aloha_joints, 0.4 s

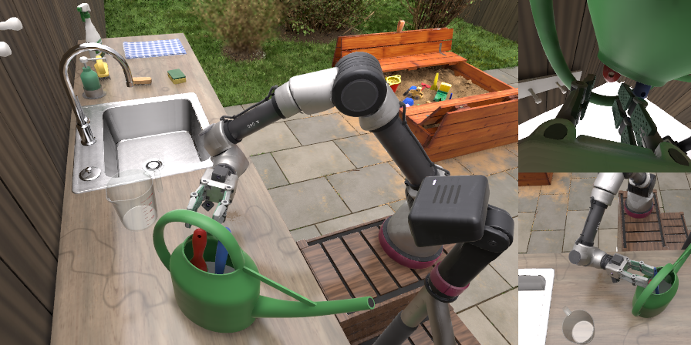R joints -60 37 92 100 97 -135, 320 536 246, -85 49 22, -52 -85 -11, 41. Camera -98 604 760, 67 -29 -68, -35 -93 6
[-1.056, 0.647, 1.608, 1.746, 1.701, -2.355, 0.36]

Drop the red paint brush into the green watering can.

[-0.957, 0.625, 1.597, 1.691, 1.773, -2.311, 0.36]
